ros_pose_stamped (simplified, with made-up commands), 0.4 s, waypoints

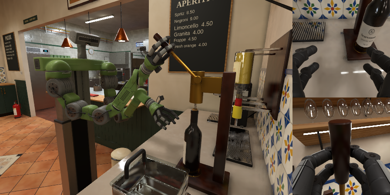R 743 -115 569, 76 -28 58, -20 -96 -20, 0, tips 18 -6 146, 18 4 145, -18 5 145, -18 -4 145. L 696 52 178, 85 -8 -52, -9 -100 1, 90, tips 18 53 147, 18 -52 146, -18 -52 146, -18 53 147. Camera 993 -686 474, -52 83 -20, 85 53 0
right_pose: {position: {x: 0.7432, y: -0.1153, z: 0.5689}, orientation: {x: 0.437, y: -0.136, z: 0.888, w: 0.043}}
right_gripper: {position: 0.0000}
right_thumb: {thumb_x: 0.0183, thumb_y: -0.0055, thumb_z: 0.1462}
right_index: {index_x: 0.0184, index_y: 0.0039, index_z: 0.1448}
right_middle: {middle_x: -0.0184, middle_y: 0.0049, middle_z: 0.1450}
right_ring: {ring_x: -0.0184, ring_y: -0.0042, ring_z: 0.1449}
left_pose: {position: {x: 0.6958, y: 0.0520, z: 0.1775}, orientation: {x: 0.870, y: -0.035, z: 0.491, w: 0.028}}
left_gripper: {position: 0.0898}
left_thumb: {thumb_x: 0.0185, thumb_y: 0.0534, thumb_z: 0.1466}
left_index: {index_x: 0.0184, index_y: -0.0525, index_z: 0.1464}
left_middle: {middle_x: -0.0184, middle_y: -0.0524, middle_z: 0.1465}
left_ring: {ring_x: -0.0184, ring_y: 0.0534, ring_z: 0.1465}

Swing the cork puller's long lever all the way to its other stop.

right_pose: {position: {x: 0.7024, y: -0.1171, z: 0.5187}, orientation: {x: 0.299, y: -0.144, z: 0.943, w: 0.011}}
right_thumb: {thumb_x: 0.0183, thumb_y: 0.0201, thumb_z: 0.1311}
right_index: {index_x: 0.0184, index_y: -0.0257, index_z: 0.1243}
right_middle: {middle_x: -0.0184, middle_y: -0.0261, middle_z: 0.1241}
right_ring: {ring_x: -0.0184, ring_y: 0.0263, ring_z: 0.1239}
left_pose: {position: {x: 0.6457, y: 0.1322, z: 0.1926}, orientation: {x: 0.876, y: 0.017, z: 0.481, w: -0.007}}
left_gripper: {position: 0.0899}
left_thumb: {thumb_x: 0.0185, thumb_y: 0.0536, thumb_z: 0.1465}
left_index: {index_x: 0.0184, index_y: -0.0528, index_z: 0.1464}
left_middle: {middle_x: -0.0184, middle_y: -0.0527, middle_z: 0.1464}
left_ring: {ring_x: -0.0184, ring_y: 0.0538, ring_z: 0.1465}
